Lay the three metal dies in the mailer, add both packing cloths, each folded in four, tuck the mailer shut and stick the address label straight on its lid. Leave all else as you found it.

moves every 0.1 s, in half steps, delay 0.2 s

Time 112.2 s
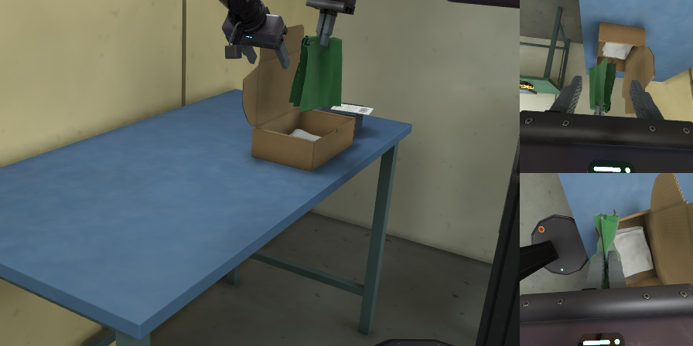C522 R542566627483597482428500570005e600484689 L510565568533570564412500547064e537487471

B481467489
B485473491
B488479494
B492486496
B496493498
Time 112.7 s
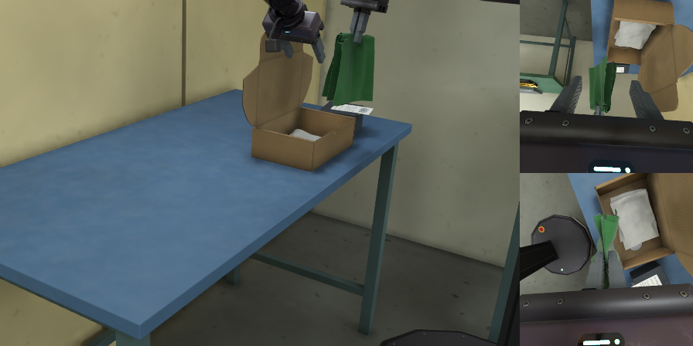C522 R563566642482597483431500573005e626484703 L528565585536570562414500550064e552487488

hold
hold
hold
hold
hold
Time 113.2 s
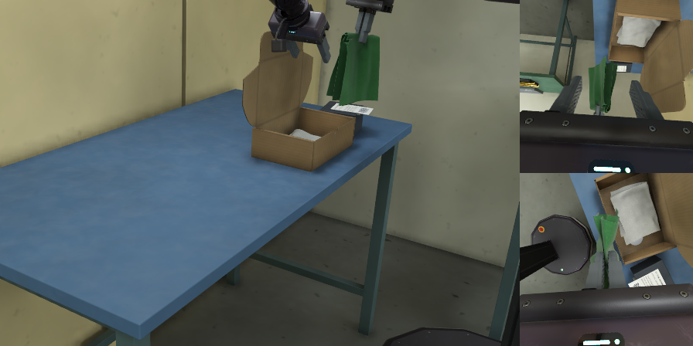C522 R565566644482597483432500573005e630484705 L530566587536570562414500551064e555487491

hold
hold
hold
hold
hold
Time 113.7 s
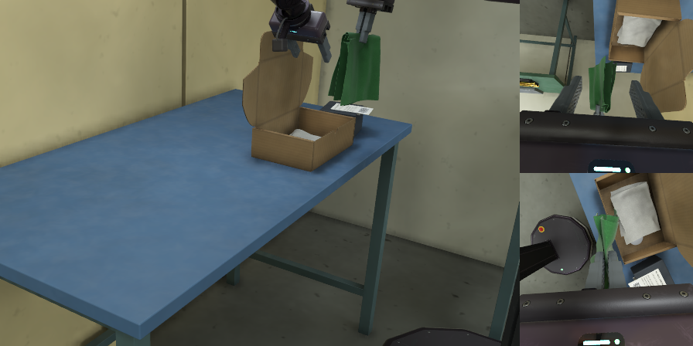C522 R566566644482597483432500573005e630484705 L531565587536570562414500551064e555487491

hold
hold
hold
hold
hold
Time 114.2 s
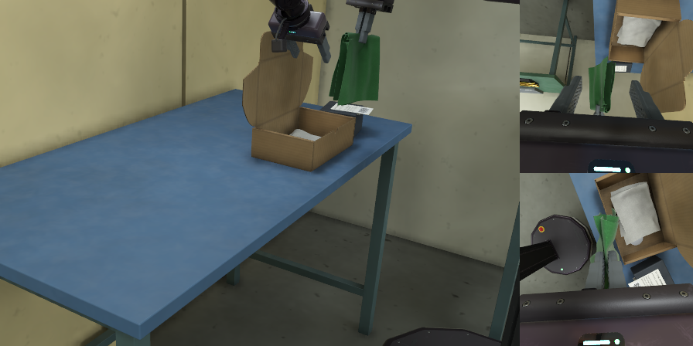C522 R566566644482597483432500573005e630484705 L531566587536570562414500551064e555487491

hold
hold
hold
hold
hold
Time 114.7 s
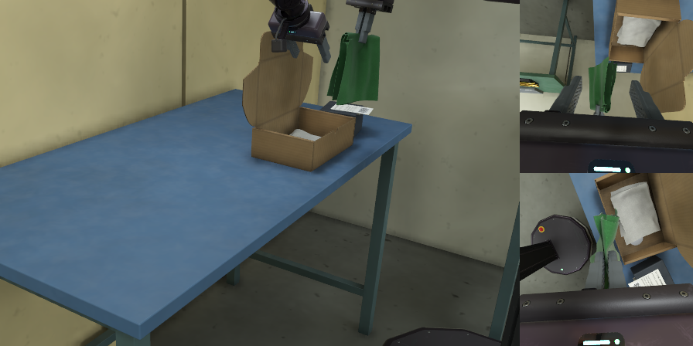C522 R566566644482597483432500573005e630484705 L531566587536570562414500551064e555487491

hold
hold
hold
hold
hold
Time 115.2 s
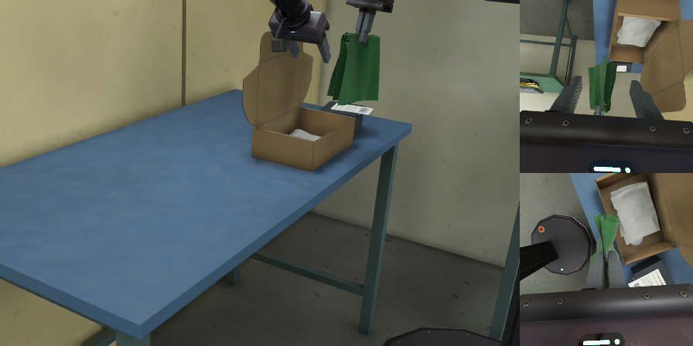C522 R566566644482597483432500573005e630484705 L531566587536570562414500551064e555487491

hold
hold
hold
hold
hold
hold
